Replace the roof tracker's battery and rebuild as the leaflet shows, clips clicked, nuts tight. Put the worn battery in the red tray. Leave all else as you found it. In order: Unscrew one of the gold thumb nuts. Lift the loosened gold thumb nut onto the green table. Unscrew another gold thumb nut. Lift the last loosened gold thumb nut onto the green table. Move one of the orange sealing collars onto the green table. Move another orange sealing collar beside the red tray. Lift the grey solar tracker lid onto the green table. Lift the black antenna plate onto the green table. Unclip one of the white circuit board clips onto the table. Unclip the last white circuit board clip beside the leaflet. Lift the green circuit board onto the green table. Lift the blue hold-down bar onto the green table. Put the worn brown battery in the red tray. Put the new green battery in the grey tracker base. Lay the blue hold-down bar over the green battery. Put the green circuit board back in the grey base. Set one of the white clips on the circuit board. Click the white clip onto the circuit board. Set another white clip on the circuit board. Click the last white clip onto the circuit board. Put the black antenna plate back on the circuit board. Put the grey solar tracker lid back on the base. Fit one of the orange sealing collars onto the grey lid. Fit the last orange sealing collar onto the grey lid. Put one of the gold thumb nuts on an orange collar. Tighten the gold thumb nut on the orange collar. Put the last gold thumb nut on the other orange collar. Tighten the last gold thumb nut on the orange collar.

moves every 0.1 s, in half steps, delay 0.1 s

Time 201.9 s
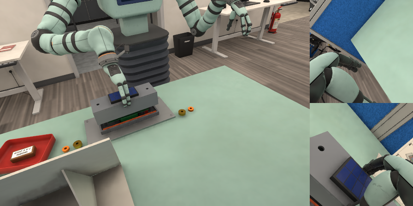C537 R464586371500600500540500408071t512498604i517581605m503582605e386547422 L582562448500600500460500592080t513510603i518411604m503410605e554572512

R499500502
R498506504497500501500
R500510504
R500512504499500502500
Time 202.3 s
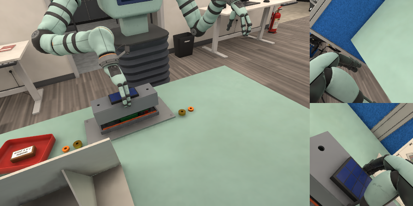C537 R464587371500600499540499408071t512498604i517581605m503582605e386548423 L582562448500600500460500592080t513510603i518411604m503410605e554572512

R499522502
R499530502
R499524502
R499510502
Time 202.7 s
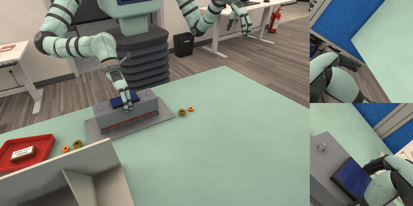C537 R464592372499600499540500408071t512498604i517581605m503582605e387550424 L582562448500600500460500592080t513510603i518411604m503410605e554572512

R499502502
hold
Rt501517501
hold
Rt501513501i500492501m500496500
Rt500504500i500497500m500498500
Rt500499500i500501500m500501500
Rt500499500i500501500m500501500
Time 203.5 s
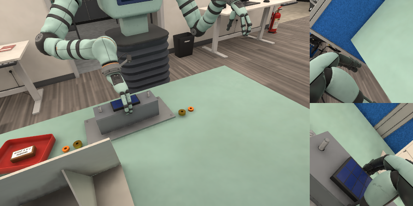C537 R464594371499600499540499408073t512496604i517582605m503582605e387550425 L582562448500600500460500592080t513510603i518411604m503410605e554572512

Rt500499500i500502500m500502500
Rt500498500i500502500m500503500
Rt500495499i500505499m500506500
Rt500494499
Rt500496500
hold
